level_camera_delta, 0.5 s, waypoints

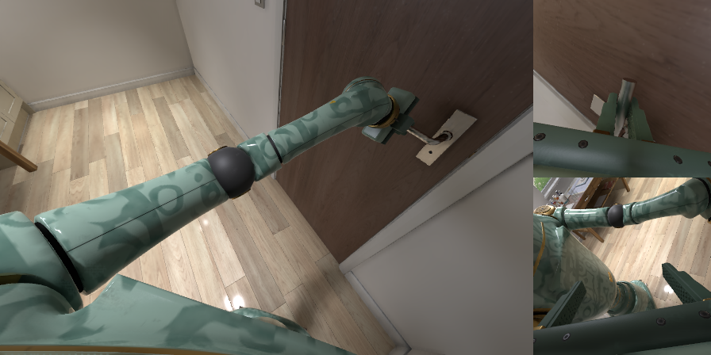R 282 114 109, -80 58 16, 39 31 87, 110. L 355 313 404, 81 51 30, 40 -84 36, 16. Camera 1324, 0 79 61, 100 0 0

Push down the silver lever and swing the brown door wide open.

R501500501500500500500 L508548483451469484485
